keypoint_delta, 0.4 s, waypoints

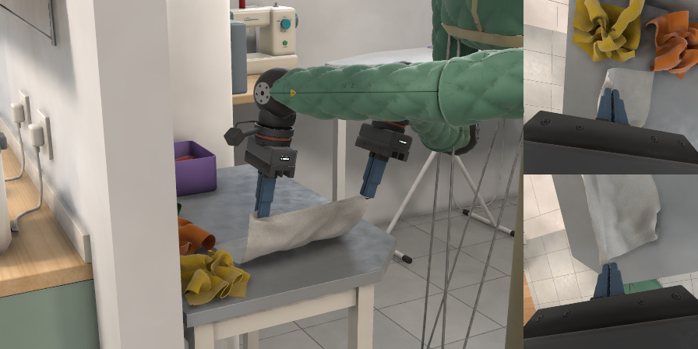R 195 455 1358, -30 94 -19, -43 5 90, 2. L -6 454 1261, -15 99 -6, -41 -1 91, 2. Base. Camera 560, 0 30 96, 100 2 0

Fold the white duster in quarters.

R518532457502505518506503510 L515536462507500496505500504 B500500500
